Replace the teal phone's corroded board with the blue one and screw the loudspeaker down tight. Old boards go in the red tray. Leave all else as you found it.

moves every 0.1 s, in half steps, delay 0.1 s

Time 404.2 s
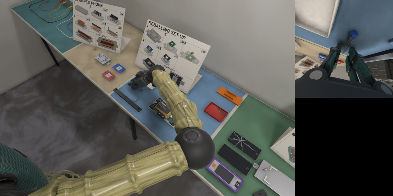C554 R477707425442575532452500412023e532625295

hold
R499498499
hold
hold
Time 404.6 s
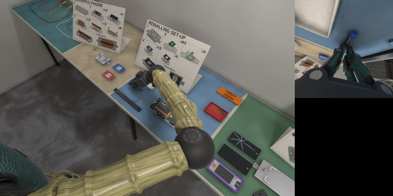C554 R477707425442574532452500412008e532625295

hold
R499470501
R500440500
R501422496502498491500
R502426491505494480500
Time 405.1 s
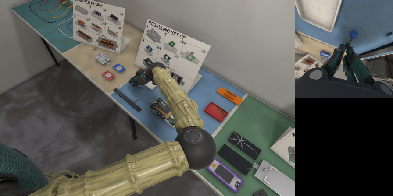C554 R477699425442575532452501412008e531619293

R509446484507488457500e484420491
R515470475509480435500
R517484470508474423500
R519488468505472421500
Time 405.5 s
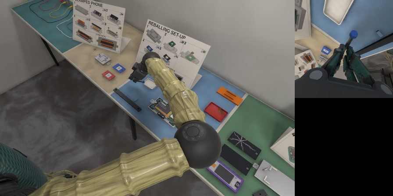C554 R480689421468589533466522408008e526598291

R521490468501472419500e437384527
R521490468495472420500e428392537
R521492468491470418500e417398551
R520490469485472419500e408406562
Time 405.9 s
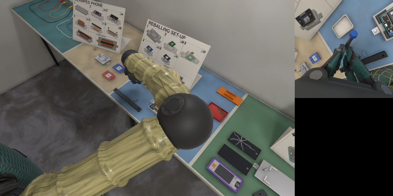C554 R485687414517594531503531405008e512575298

R520490469481474420500e400418573
R519496471480478424500e397434582
R515520478483484441500e417468584
R508548486487490461500e445504580
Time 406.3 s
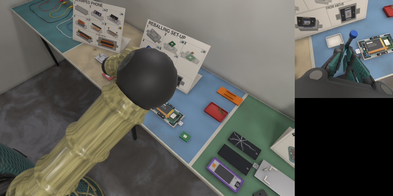C554 R489686407559576528533509406008e493562313

R505562491491496481500e473526565
R501556499e492530544
R499532499e501520523
hold
